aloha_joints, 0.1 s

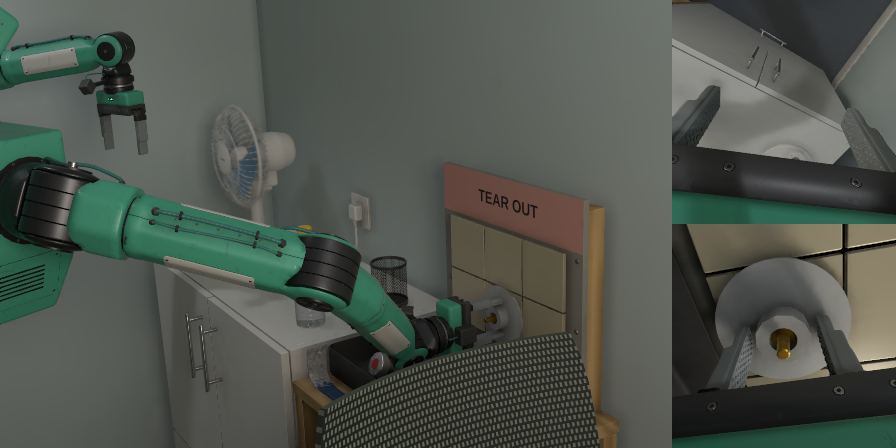R joints 65 55 -106 71 -41 -53 -129, 770 -561 135, 94 -33 0, 0 2 100, 57. L joints 116 47 -96 107 110 -97 60, 532 222 442, 0 0 -100, 0 100 0, 110. Torso joints 659. Base. Camera -658 -1472 822, 71 65 -28, 66 -75 -6
[2.018, 0.826, -1.679, 1.869, 1.924, -1.693, 1.050, 1.00, 1.139, 0.956, -1.850, 1.235, -0.717, -0.920, -2.245, 0.52, 0.659, 0.000, 0.000, 0.000]

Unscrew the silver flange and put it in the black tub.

[2.018, 0.826, -1.678, 1.869, 1.924, -1.694, 1.050, 1.00, 1.092, 0.969, -1.762, 1.243, -0.731, -0.888, -1.798, 0.52, 0.658, 0.000, 0.000, 0.000]
